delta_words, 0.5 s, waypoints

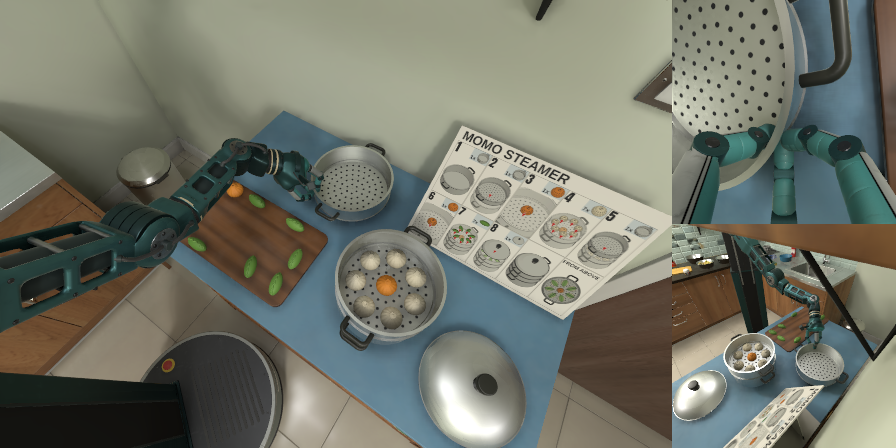R -60 700 500, 41 91 11, -88 42 -22, 0, tips 0 -14 152, 5 3 149, -5 3 151. Base. Camera 739, 1 87 49, 100 -1 0

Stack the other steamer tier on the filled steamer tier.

R left 1 up 34 tipright 1 open 35t500530479i470482471m533481466 B500500500
